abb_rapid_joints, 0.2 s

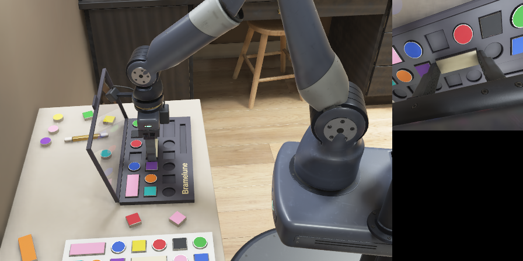R joints 1 33 97 0 50 -10, 472 -5 24, 0 0 -100, 17 -99 0, 66. Torso joints 409. Base. Camera 252 829 781, 10 -76 -64, -99 -13 -1
MoveAbsJ [0.7,32.8,97.1,0.0,50.1,-10.3], vmax, fine, tool0;
g_MoveTo 66.2;
Set_torso [409.3];
Set_base [0.0,0.0,0.0];

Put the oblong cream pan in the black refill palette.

MoveAbsJ [0.6,33.1,97.0,-0.1,49.9,-9.9], vmax, fine, tool0;
g_MoveTo 81.2;
